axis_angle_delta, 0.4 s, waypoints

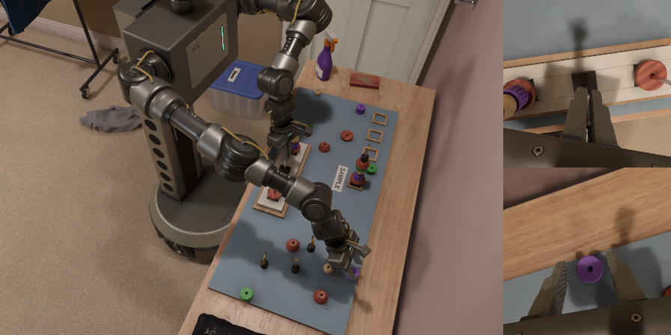R 828 -304 72, 53 5 -85, 9 -100 0, 44. L 480 -88 135, 19 -4 -98, -18 -98 1, 4. Camera 825 -878 1236, -31 51 -81, 86 52 0

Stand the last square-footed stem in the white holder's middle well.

right position: -0.1 0.1 -0.6
left position: 0.0 0.0 -0.1; rotation: 0.91 0.41 -0.01 0.5; gripper: 0.0
